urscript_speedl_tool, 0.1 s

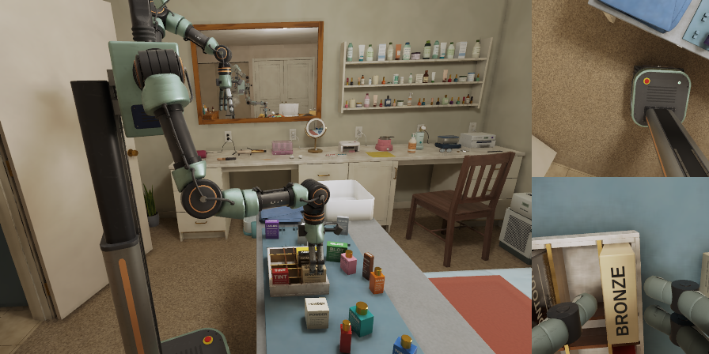R 132 528 758, 2 100 -3, 1 -3 -100, 34, tips 0 -26 146, 12 25 147, -12 25 147. L -184 91 1368, 0 100 0, 37 0 -93, 126, tips 0 75 145, 12 -74 147, -12 -74 147. Base. Camera 633, -1 30 95, 100 3 0

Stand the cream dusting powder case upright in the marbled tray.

speedl(in_tool([-0.008, 0.059, -0.074, 0.00, 0.00, 0.00]), a=5) # right
rq_move(137) # right
set_thumb([0.000, -0.037, 0.000]) # right
set_index([0.000, 0.046, 0.000]) # right
set_middle([0.000, 0.044, 0.000]) # right
speedl(in_tool([0.000, 0.000, 0.000, 0.00, 0.00, 0.00]), a=5) # left
rq_move(0) # left
set_thumb([0.000, 0.000, 0.000]) # left
set_index([0.000, 0.000, 0.000]) # left
set_middle([0.000, 0.000, 0.000]) # left
set_base([0.000, 0.000, 0.00])
